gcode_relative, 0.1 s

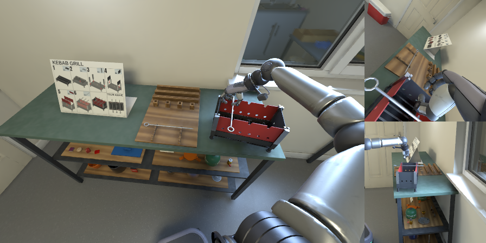R 509 -365 208, 0 -1 -100, 68 74 0, 7, tips 15 25 90, 15 54 92, 5 37 62, -8 33 55. Base. Head -18 48. Camera 125 -28 621, 64 -21 -74, -31 -95 0

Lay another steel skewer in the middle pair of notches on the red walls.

G91 G1 X10.8 Y23.0 Z-2.1 A0.4 B0.0 C-6.0 S7.8
